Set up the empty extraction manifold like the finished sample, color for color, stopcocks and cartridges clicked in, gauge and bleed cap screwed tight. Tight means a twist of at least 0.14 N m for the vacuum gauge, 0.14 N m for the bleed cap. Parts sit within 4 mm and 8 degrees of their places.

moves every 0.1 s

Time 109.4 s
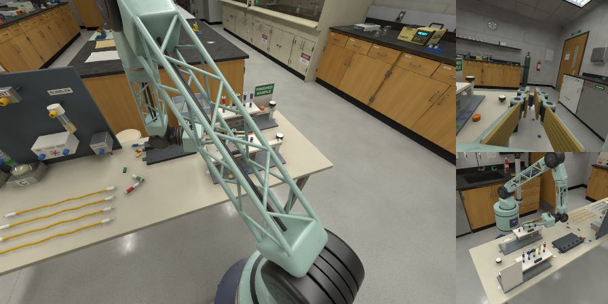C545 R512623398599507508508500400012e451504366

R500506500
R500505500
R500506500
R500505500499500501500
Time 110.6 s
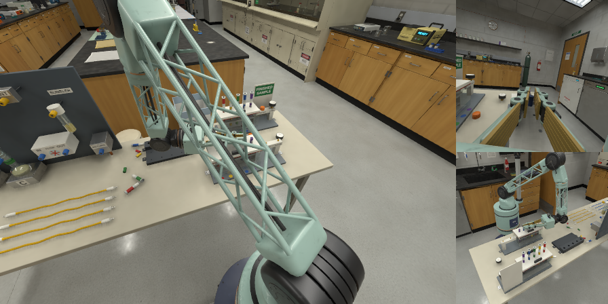C545 R512626398599507508508499400012e449507367

hold
R500500500500500500510
R500500500500500500508
hold
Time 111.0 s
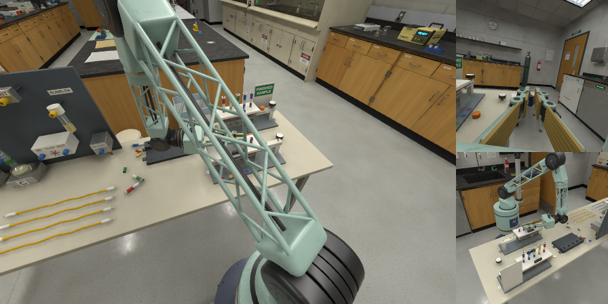C545 R512626398599507508508499400020e449507367

hold
hold
hold
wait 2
R488494499
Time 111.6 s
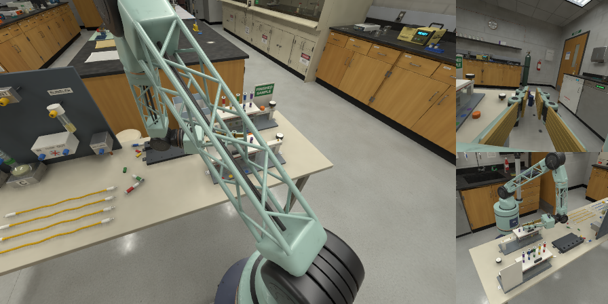C545 R512626398599507508508499400020e449506367

R476488498500500500507
R463482495500498501500
R455478493498495501500
R445481489497489502500
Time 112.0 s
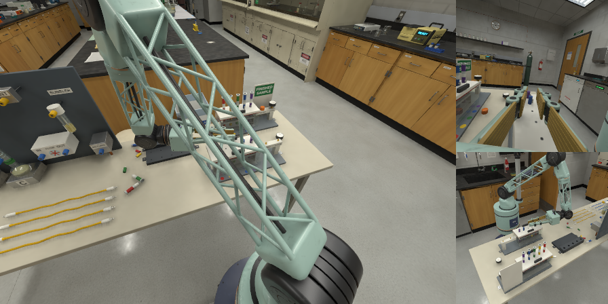C545 R497619396599509512512498401027e444501357

R442489488495484502500
R441494485494480503500
R441498486493477505500
R441500485492475505500
